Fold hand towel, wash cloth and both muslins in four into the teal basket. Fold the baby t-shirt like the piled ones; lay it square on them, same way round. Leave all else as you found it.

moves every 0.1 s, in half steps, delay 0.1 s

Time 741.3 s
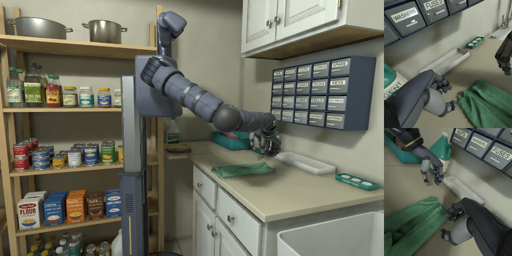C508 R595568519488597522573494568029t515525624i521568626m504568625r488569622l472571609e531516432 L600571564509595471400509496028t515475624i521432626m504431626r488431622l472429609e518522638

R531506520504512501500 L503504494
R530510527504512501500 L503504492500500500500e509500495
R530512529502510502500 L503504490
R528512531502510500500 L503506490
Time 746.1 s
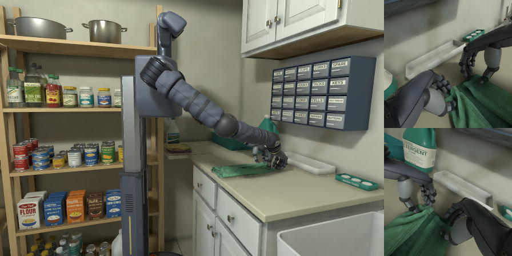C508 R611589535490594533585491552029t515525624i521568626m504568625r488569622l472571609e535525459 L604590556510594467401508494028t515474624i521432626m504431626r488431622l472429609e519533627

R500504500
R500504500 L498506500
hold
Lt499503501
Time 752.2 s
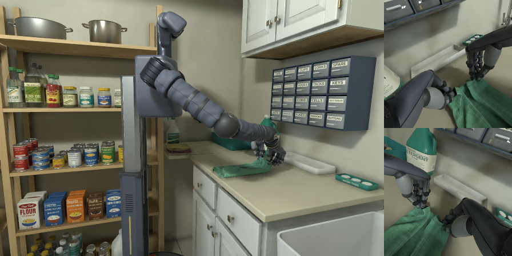C508 R607581533492594533584489552000t514537626i521549625m504549627r488547622l472549609e534524451 L600581555512594468401511494000t513460625i521453625m503448627r488453622l472451610e517531631

R479470491502500498500 L479468493501500496500
R477468491501500496500 L475468493501500496500
R472466489501500494500 L473466491501500494500
R470466490501498494500 L470468490501500494500
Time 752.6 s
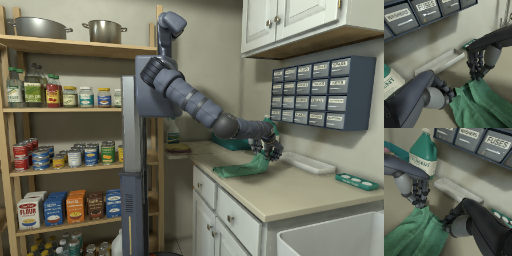C508 R603574531495594534584486552000t514538626i521550625m504549627r488547622l472549609e532524444 L595574554515594469401514494000t513460625i521453625m503448627r488453622l472451610e516530633

R468468488503498494500 L468468488503500494500e493496507
R466472488503500494500 L466470488503500494500e493496507
R464476488501500494500 L464474486501500494500e491502505
R462478489501500494500 L462478487501500494500e488506501
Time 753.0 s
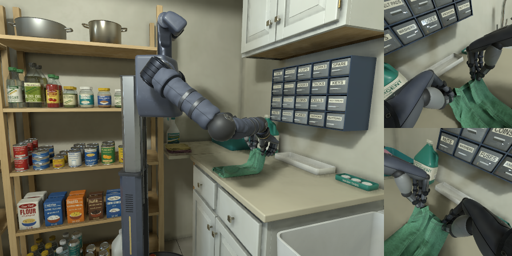C508 R596567528499593535583481552000t514538626i521550625m504549627r488547622l472549609e527524436 L588567552520593471402519494000t513460625i521453625m503448627r488453622l472451610e514530634

R460480487503500494500 L462482487503500492500e486508500
R458484485503500492500 L460484485503500492500
R458486483503500490500 L456486483503500492500
R456486483503500490500 L453488482503500492500
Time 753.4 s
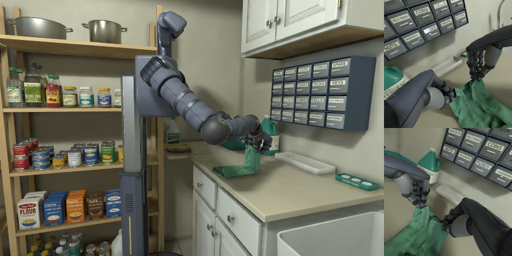C508 R587563525505593537582475552000t514538626i521549625m504549627r488547622l472549609e521526429 L580563549526593472403525494000t513459625i521453625m503448627r488453622l472451610e510532635

R454490484505498491500 L453490482503500490500
R452492484505498491500 L453492482503500490500
R454496484503500492500e458508469 L453496482503500490500
R454500484503500490500e458508473 L454500484505500491500
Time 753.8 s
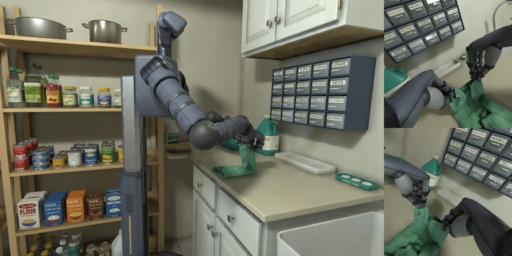C508 R578561522512591540579467551000t514538626i521549625m504549627r488547622l472549609e512529422 L570561545533591474406533495000t513459625i521453625m503448627r488453622l472451610e506536633

R454504484503500490500 L456504483505500491500
R456508483503500492500 L456508483503500490500e477516491
R456512485503500492500 L456514485503500490500
R456516485503500490500 L456516485503500492500
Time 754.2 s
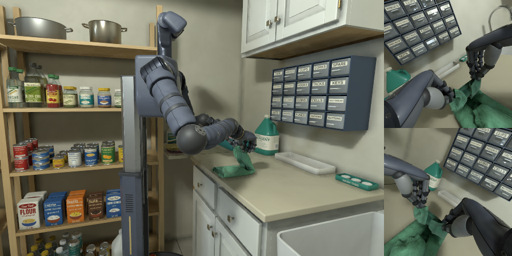C508 R568562518518589542577461550000t514538626i521549625m504549627r488547622l472549609e502531416 L561562541540589477408540496000t513459625i521453625m503448627r488453622l472451610e501540630

R458518485503500490500 L456518485503500492500
R462518487503500492500 L460516487503500492500
R475512493 L477510491m501505498
hold
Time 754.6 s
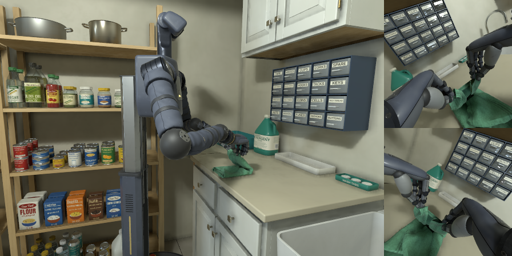C508 R560565515524587543574455549000t514538626i521549625m504549627r488547622l472549609e490534413 L552566538545587479411545496000t513459625i521453625m503448627r488453622l472451610e494544628

L502502500500502500500
hold
hold
hold
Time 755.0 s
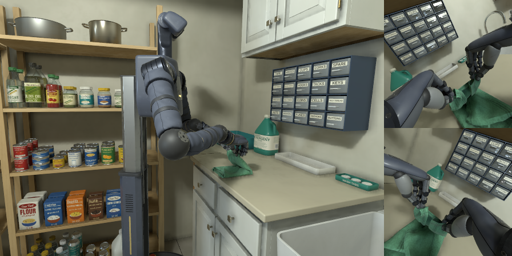C508 R560566515524587543574455549000t514538626i521549625m504549627r488547622l472549609e489535413 L552566538545587478411546497000t513460625i521453625m503449627r488453622l472451610e493544628

R496500499 L496500500
R485508494501500496500 L485508496501498496500
R474518489503500492500 L472518489503498492500
R466524488503500492500 L466524486503500492500
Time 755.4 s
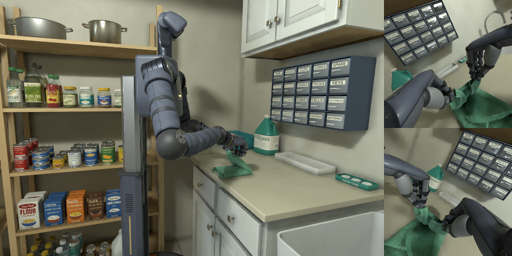C508 R558567514526586544573453549000t514538626i521549625m504549627r488547622l472549609e487535413 L550567538547586480412547497000t513460625i521453625m503449627r488453622l472451610e492544627

R466524486503500492500 L466526488503500492500
R468526488503500492500 L468526490503500492500e483508492
R473528491503500492500 L472528489501500492500
R477528493501500492500 L477528491501500494500
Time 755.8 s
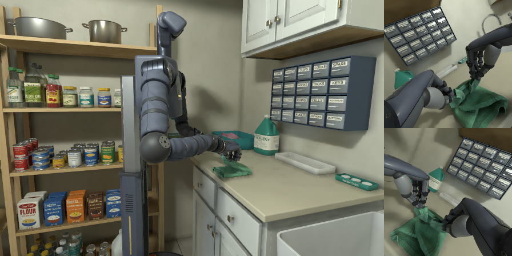C508 R551572512531583546570447548000t514538626i521549625m504549627r488547622l472549609e475537412 L543573535553583481415553498000t513460625i521453625m503449627r488453622l472451610e487547625

R477528491501500494500 L477528491503500494500
R477526493501500494500 L477526493503500494500
R479524495501500494500 L479522495501502494500
R487516496 L488514498
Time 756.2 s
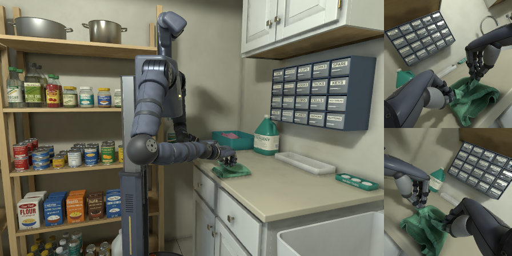C508 R546578510536581547567443547000t514538626i521549625m504549627r488547622l472549609e465539414 L538578533557581483418557499000t513460625i521453625m503449627r488453622l472451610e483548622

hold
hold
hold
R494506499502500500500 L494506497
